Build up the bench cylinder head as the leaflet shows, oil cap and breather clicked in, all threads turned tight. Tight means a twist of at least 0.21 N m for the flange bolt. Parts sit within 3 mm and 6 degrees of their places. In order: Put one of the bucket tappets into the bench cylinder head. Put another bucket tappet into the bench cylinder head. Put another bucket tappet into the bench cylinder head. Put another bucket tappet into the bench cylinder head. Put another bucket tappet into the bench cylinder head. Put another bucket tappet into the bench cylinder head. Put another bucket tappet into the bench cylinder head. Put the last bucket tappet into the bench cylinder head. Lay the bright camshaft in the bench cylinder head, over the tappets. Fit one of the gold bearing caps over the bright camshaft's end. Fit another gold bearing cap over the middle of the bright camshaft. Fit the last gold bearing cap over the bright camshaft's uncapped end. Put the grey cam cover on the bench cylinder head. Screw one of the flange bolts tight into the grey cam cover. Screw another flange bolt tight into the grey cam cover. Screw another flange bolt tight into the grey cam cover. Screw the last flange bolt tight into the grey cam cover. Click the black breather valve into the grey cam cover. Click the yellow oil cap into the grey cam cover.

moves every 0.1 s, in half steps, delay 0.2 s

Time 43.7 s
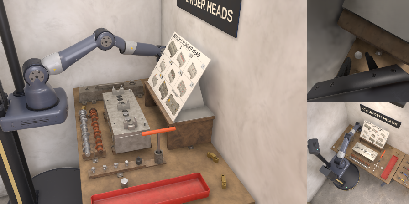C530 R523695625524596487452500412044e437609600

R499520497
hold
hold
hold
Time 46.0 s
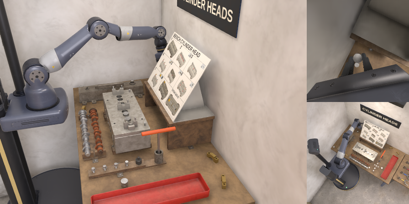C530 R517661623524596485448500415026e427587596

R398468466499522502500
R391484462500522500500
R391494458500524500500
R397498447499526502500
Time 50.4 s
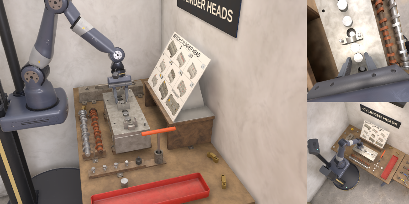C530 R460673553507596473404500472040e399554565

R499470502
R501446507
R503428520502500501500
R508432549504500500500
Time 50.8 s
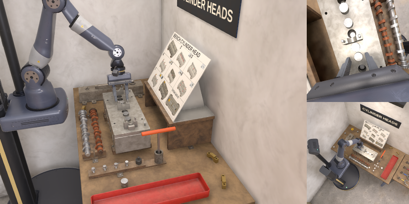C530 R460667553507596473404500472044e394552565

R515450580506500501500
R518476597507500504500
R521496608509500505500
R522506606510500503500
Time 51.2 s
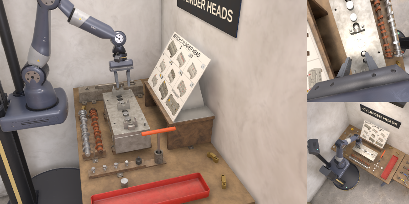C530 R463656569506597477404500472044e391551569

R525508605508500502500
R530508603508498502500
R538508601510498503500
R546506598511500501500
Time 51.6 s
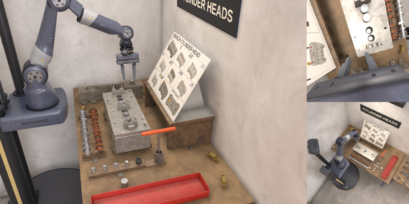C530 R469658592504598483404499472044e399555578

R551506594511500501500
R557506590510500503500
R564506585510500503500
R567508579508500502500
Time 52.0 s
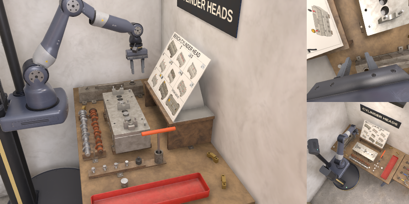C530 R481659613502599490404499472044e410565587

R571512577508500502500
R568524569509500500500
R563536561509500500500
R554550552506500501500
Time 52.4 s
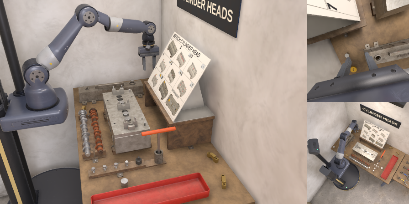C530 R496663630500600495404499472044e423581596

R543562542506500501500
R532570530
R524572519
R514574512
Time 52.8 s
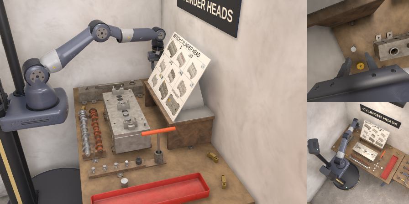C530 R507676639499600499404499472044e433601602

R508570506503498499500
R504554502
R501534498501500498500
R499516497
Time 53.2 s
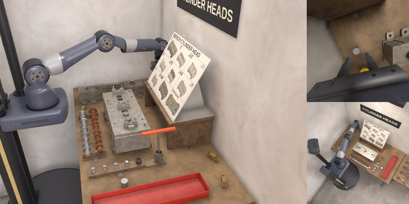C530 R509691641499600500404499471044e436612604

hold
hold
R498496499
hold
hold
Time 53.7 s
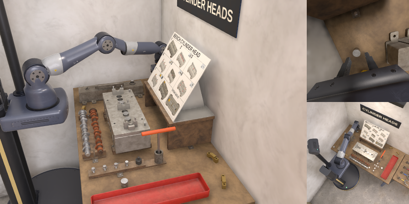C530 R509693641500600500404500471044e436613604

hold
R502508496
R505518494
R504526493
R502528496
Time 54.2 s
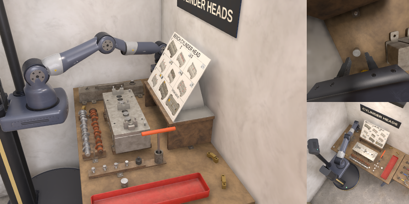C530 R509695641500600500404500471044e437615604

R499528497
R499520497
R499510497
hold
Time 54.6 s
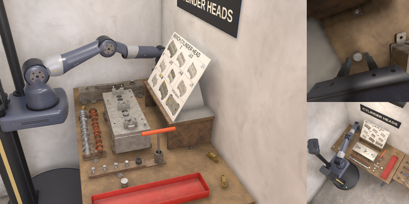C530 R510701641500600500404500471044e437619604

hold
hold
R498498499500502500473
hold
hold
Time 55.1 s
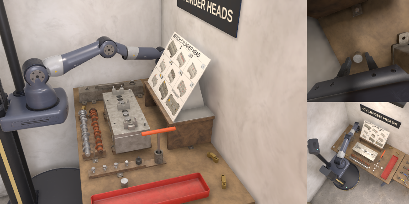C530 R510702641500600500404500472044e437619604

hold
hold
hold
hold
